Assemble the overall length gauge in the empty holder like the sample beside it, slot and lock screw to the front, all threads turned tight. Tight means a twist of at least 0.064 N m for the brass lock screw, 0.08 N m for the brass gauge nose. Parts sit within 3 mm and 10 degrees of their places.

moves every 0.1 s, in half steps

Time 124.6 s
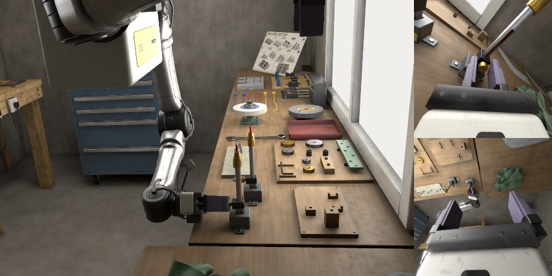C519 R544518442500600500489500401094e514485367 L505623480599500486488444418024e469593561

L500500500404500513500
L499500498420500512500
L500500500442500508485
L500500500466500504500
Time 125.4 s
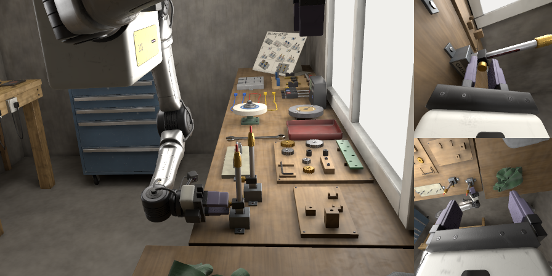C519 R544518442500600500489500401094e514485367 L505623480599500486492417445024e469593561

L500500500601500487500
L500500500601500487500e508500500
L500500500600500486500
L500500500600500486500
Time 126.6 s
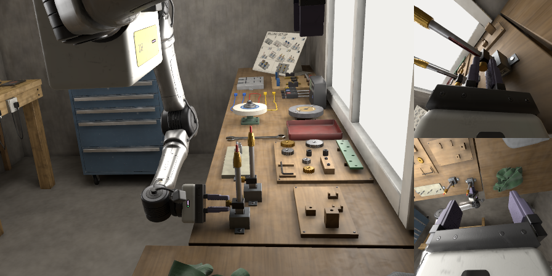C519 R544518442500600500489500401094e514485367 L505623479599500486495593463016e473593561

L500500500558500492510
L500500500536500495508
L500502500512500498500
L500502500466500506500e504498501
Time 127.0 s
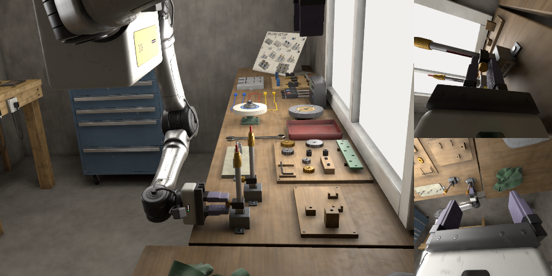C519 R544518442500600500489500401094e514485367 L505623479599500486499600491025e473593560

L500500500424500511500
L500498500403500511500
L500500500399500513500
L500500500399500513500e495500504
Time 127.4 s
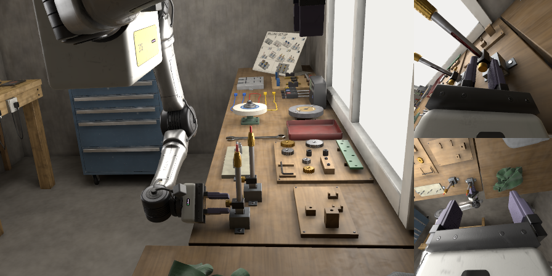C519 R544519442500600500489500401094e514485367 L505623479599500486491576436024e472593561

L500500500399500513500
L500500500399500513500
L498500501400500514500e494500502
L500500500399500513500
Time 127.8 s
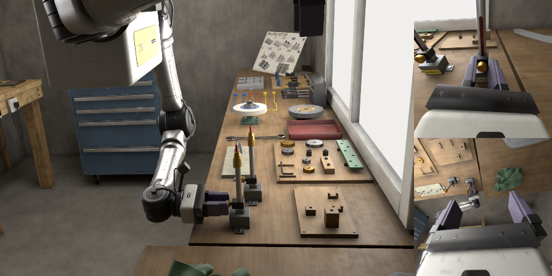C519 R544518442500600500489500401094e514485367 L505623480599500486487514402024e470593561

L500500500399500513500
L500500500399500513500
L498500501399500513500e499500503
L500500500399500513500
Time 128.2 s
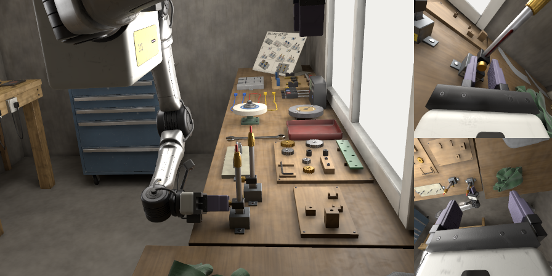C519 R544519442500600500489500401094e514485367 L505623480599500487489444418024e469593561

L502500499402500514500
L500500500419500510500
L500500500442500508485
L500500500466500504500
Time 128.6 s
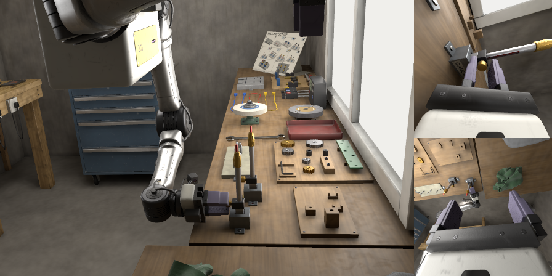C519 R544518442500600500489500401094e514485367 L505623480599500487495408462024e468593561

L500500500482500503500
hold
hold
hold
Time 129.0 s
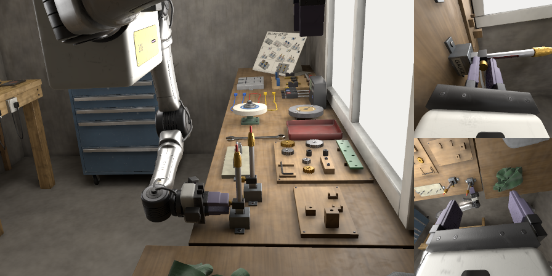C519 R544518442500600500489500401094e514485367 L505623480599500487496405469016e468593561

hold
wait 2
L500500500540500494500e510500499
L500500500581500490500
L500500500598500486500
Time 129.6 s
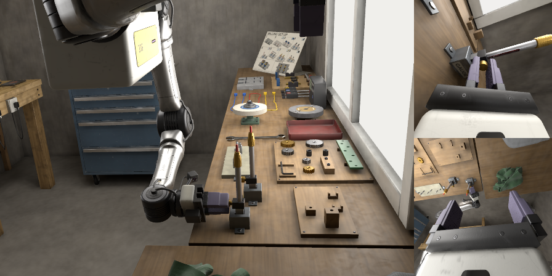C519 R544519442500600500489500401094e514485367 L505623480599500487492417445016e469593561

L500500500599500488500
L500500500601500487500e508498500
L500500500601500487500
L500500500601500487500
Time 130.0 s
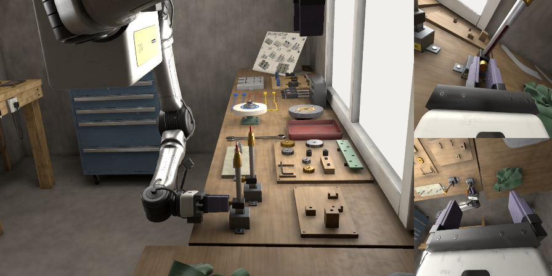C519 R544518442500600500489500401094e514485367 L505623480599500486487475404016e470593561

L500502500601500487500e508500500
L500502500601500487500
L500500500601500487500
L500500500601500487500
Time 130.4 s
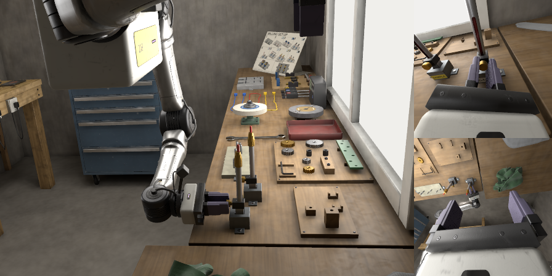C519 R544518442500600500489500401094e514485367 L505623480599500486488546412016e471593561

L500500500601500487500e512498498
L502500499601500487500
L502500499597500489500
L500500500581500490500
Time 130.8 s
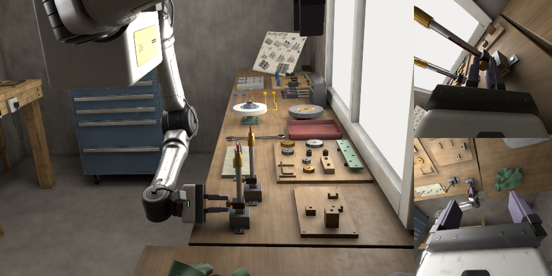C519 R544518442500600500489500401094e514485367 L505623479599500486495593463016e473593561

L500500500560500492510
L500500500536500495508
L500500500510500499500
L500500500466500504500e504498501
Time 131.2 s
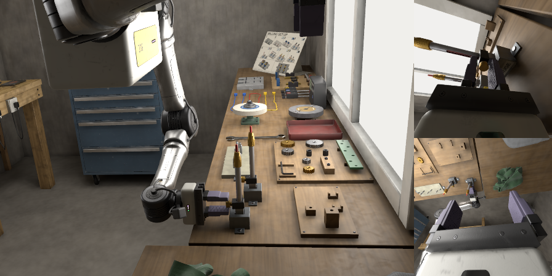C519 R544518442500600500489500401094e514485367 L505623479599500486499600491026e473593560

L500500500426500511500
L500500500404500513500
L500500500397500513500
L500500500399500513500e496500501
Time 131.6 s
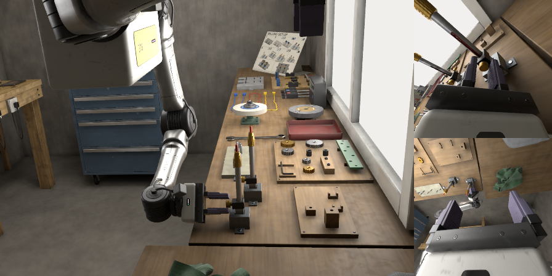C519 R544519442500600500489500401094e514485367 L505623480599500487491576436024e471593561

L500500500399500513500
L500500500399500513500
L498500501399502513500
L500500500399500513500e499500503
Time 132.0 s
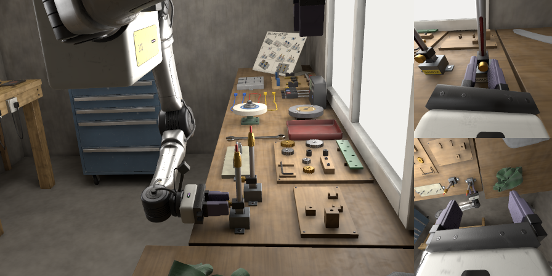C519 R544519442500600500489500401094e514485367 L505623479599500486486513402024e470593561

L500500500400500514500
L499500498400500514500
L500500500399500513500
L500500500399500513500e498500501
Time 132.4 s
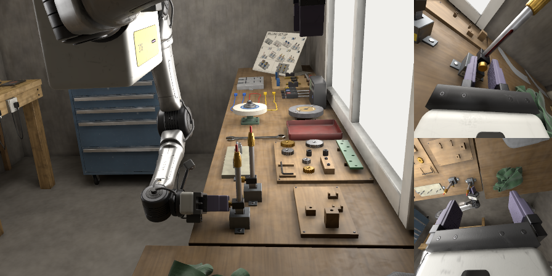C519 R544519442500600500489500401094e514485367 L505623480599500486489444418024e469593561

L500500500404500513500
L500500500419500510500
L500500500440500508485
L500500500466500504500
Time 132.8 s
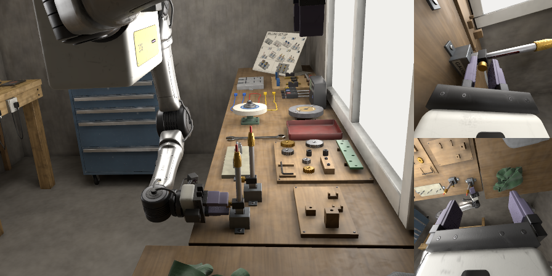C519 R544519442500600500489500401094e514485367 L505623479599500486495408462024e468593561

L500500500490500501500
L500500500534500496500
L500500500575500491500e510498499
L500500500596500487500
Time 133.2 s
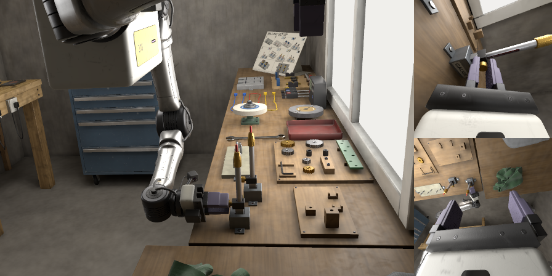C519 R544518442500600500489500401094e514485367 L505623479599500486493417445016e469593561

L500500500600500486500
L500502500601500487500
L500502500601500487500e508500500
L500500500601500487500
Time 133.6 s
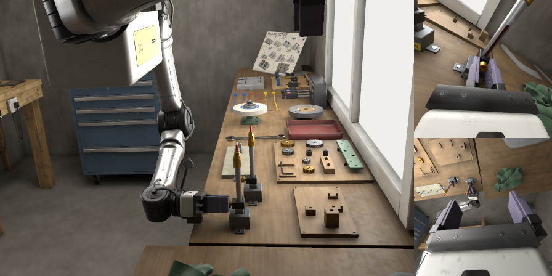C519 R544519442500600500489500401094e514485367 L505623480599500486487475404016e470593561

L500500500601500487500
L500500500601500487500
L500500500601500487500e510498499
L500500500601500487500
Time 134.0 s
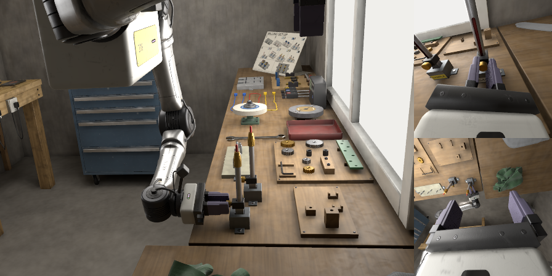C519 R544518442500600500489500401094e514485367 L505623480599500486488545412016e471593561

L500500500600500486500
L500500500600500486500
L500500500597500489500e512500498
L500500500581500491500
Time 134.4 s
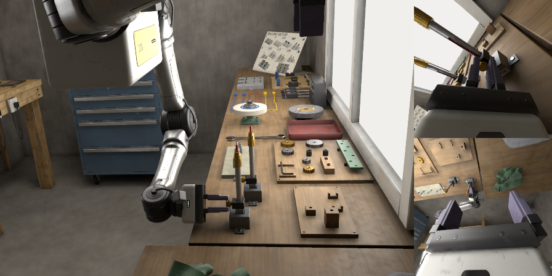C519 R544519442500600500489500401094e514485367 L505623480599500486495593463016e472592561

L500500500560500492510
L500500500536500495508
L500500500516500499500
L500500500506500500500
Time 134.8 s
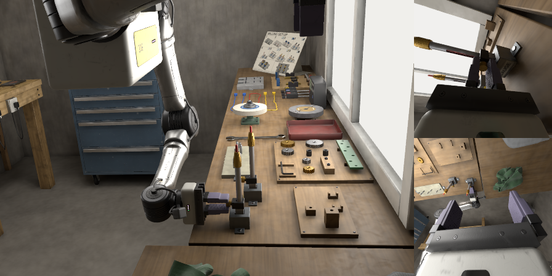C519 R544518442500600500489500401094e514485367 L505623479599500487499600493016e473592560

hold
hold
hold
hold
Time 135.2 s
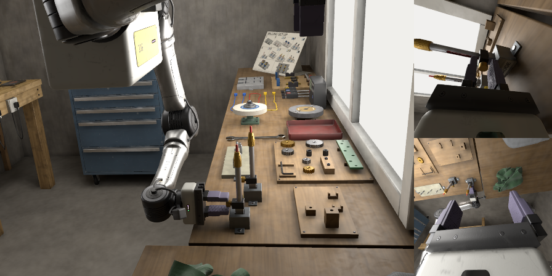C519 R544518442500600500489500401094e514485367 L505623480599500487499600494024e473592560

hold
L500500500459500504500
L500500500419500510500
L500500500399500513500e496500501
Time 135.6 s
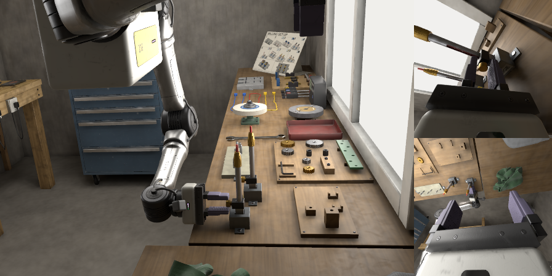C519 R544518442500600500489500401094e514485367 L505623479599500486495594467024e472593561

L500500500399500513500
L500500500399500513500
L498502501399500513500
L500500500399500513500e496500501
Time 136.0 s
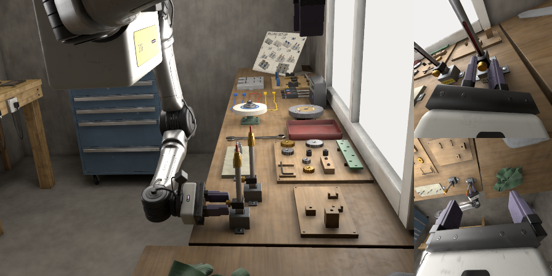C519 R544518442500600500489500401094e514485367 L505623480599500487488548413024e471593561

L502500499399500513500
L502500499399500513500
L498500501400500514500
L498500501400502514500e499500503
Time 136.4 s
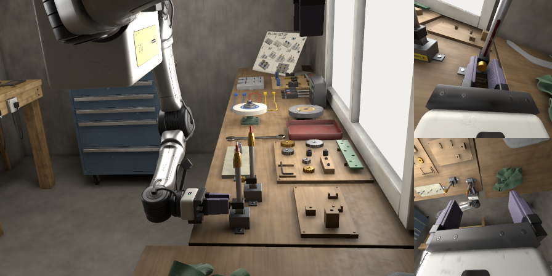C519 R544519442500600500489500401094e514485367 L505623480599500487487478403024e469593561

L500500500399500513500
L502500499399500513500
L497500499404500513500
L500500500419500510500e500500500
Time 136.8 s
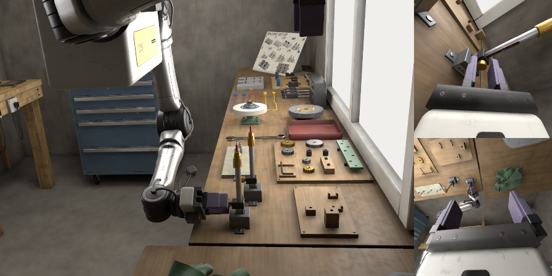C519 R544519442500600500489500401094e514485367 L505623479599500486492419442024e468593561

L500500500440500508485
L502500499466500504500
L500500500490500501500
L500500500534500496500
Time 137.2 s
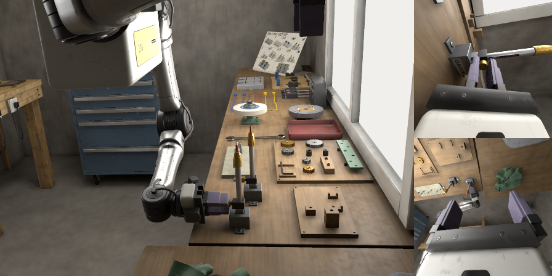C519 R544519442500600500489500401094e514485367 L505623479599500486495406467017e468593561

L500500500574500489500
L500500500596500487500e508498500
L500500500601500487500
L500500500601500487500
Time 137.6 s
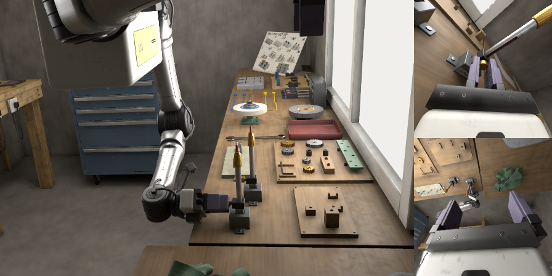C519 R544518442500600500489500401094e514485367 L505623479599500486489442420016e469593561

L500500500601500487500
L500500500601500487500e510500499
L500500500601500487500
L500500500601500487500
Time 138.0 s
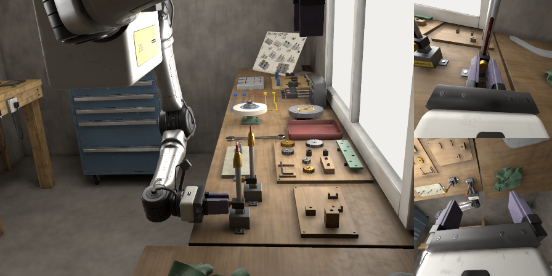C519 R544519442500600500489500401094e514485367 L505623479599500486486511402016e470593561

L500500500600500486500
L500500500600500486500e510498499
L500500500601500487500
L502500499601500487500
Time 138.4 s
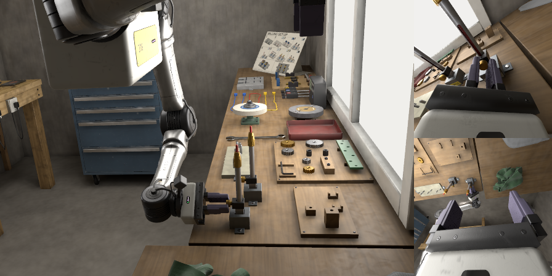C519 R544518442500600500489500401094e514485367 L505623480599500486491574434016e472593561

L500500500597500489500
L500500500581500490500e510498499
L500500500560500492510
L500502500536500495508
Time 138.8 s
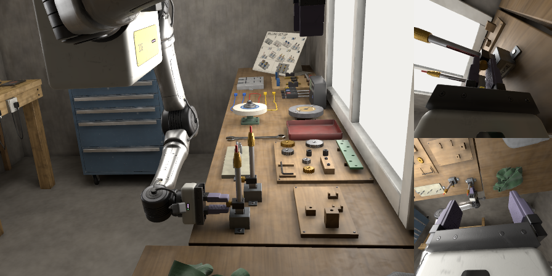C519 R544518442500600500489500401094e514485367 L505623479599500486498599485016e473592560

L500502500510500499500
L500500500466500506500
L500500500426500511500
L501500502404500513500e497500503
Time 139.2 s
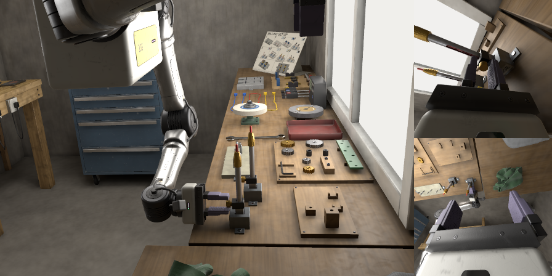C519 R544518442500600500489500401094e514485367 L505623479599500486495594467024e472592561

L500500500399500513500
L500500500399500513500
L499500498399500513500
L500500500399500513500e496500501
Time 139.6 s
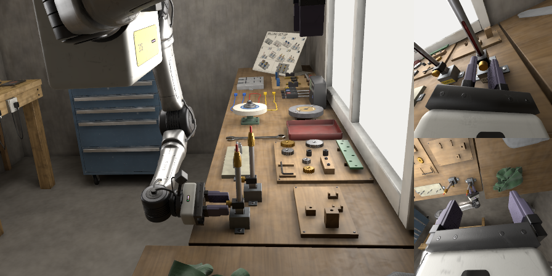C519 R544519442500600500489500401094e514485367 L505623479599500486488548413024e471593561

L500500500399500513500
L500500500399500513500
L500500500399500513500
L500500500400500514500e499500503
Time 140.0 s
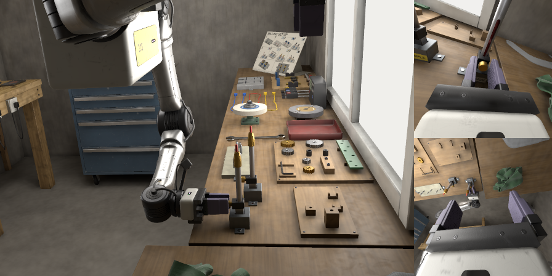C519 R544518442500600500489500401094e514485367 L505623479599500486487477403024e469593561

L500500500400500514500
L500500500399500513500
L498500501403500511500
L500500500419500510500e500500500
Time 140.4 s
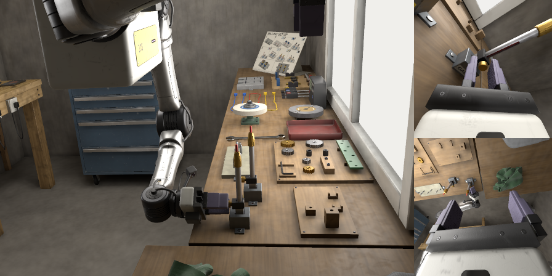C519 R544519442500600500489500401094e514485367 L505623480599500486492419442024e468593561

L500500500442500508485
L502500499464500505500
L500500500482500502500
hold
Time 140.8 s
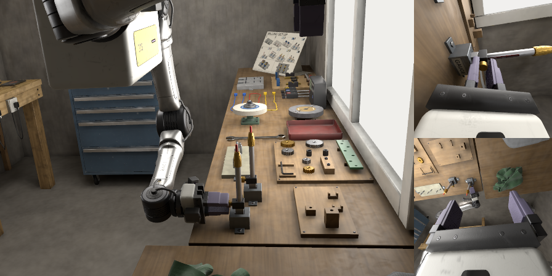C519 R544518442500600500489500401094e514485367 L505623480599500486496405469017e468593561

hold
hold
hold
L500500500541500496500
L500500500581500490500
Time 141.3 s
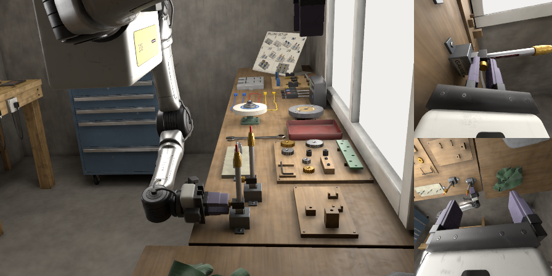C519 R544518442500600500489500401094e514485367 L505623479599500486494408460016e468593561

L500500500599500488500e508500500
L500500500601500487500
L500500500601500487500
L500500500601500487500
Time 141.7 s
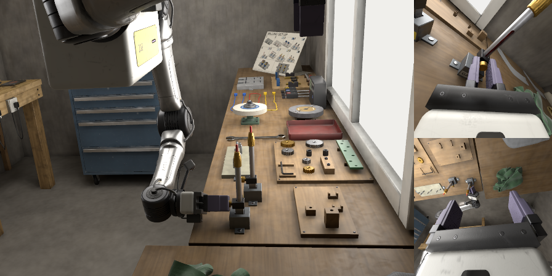C519 R544518442500600500489500401094e514485367 L505623480599500486488457410016e469593561

L500500500601500487500e510498499
L500500500600500486500
L500500500600500486500
L500500500601500487500
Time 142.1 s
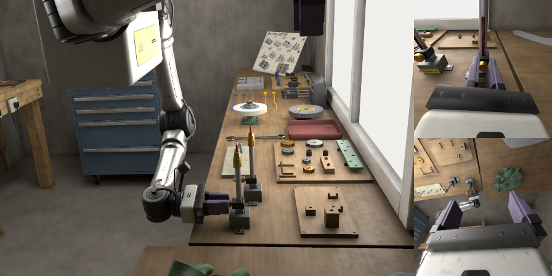C519 R544518442500600500489500401094e514485367 L505623480599499486487528405016e470593561

L500500500601500487500e510500499
L500500500601500487500
L500500500601500487500
L500500500597500489500
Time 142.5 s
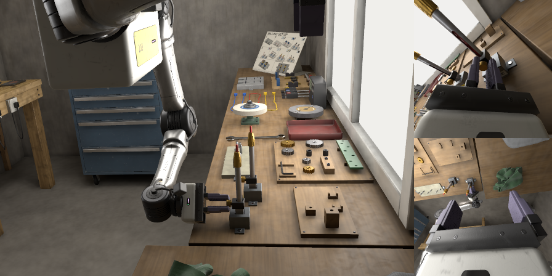C519 R544518442500600500489500401094e514485367 L505623480599500486493585448016e472593561

L500500500581500490500e510498499
L500502500560500492510
L500502500537500497508
L501502502513500500500
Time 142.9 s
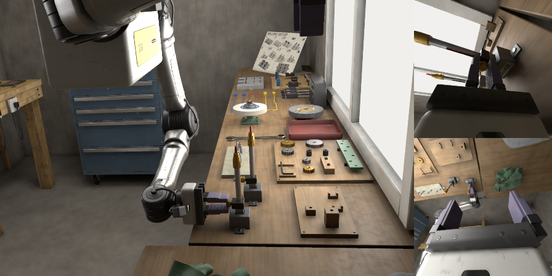C519 R544518442500600500489500401094e514485367 L505623479599500486499600490016e473592560

L501502502466500506500
L501502502426500511500
L500500500404500513500e494500502
L499500498397500513500
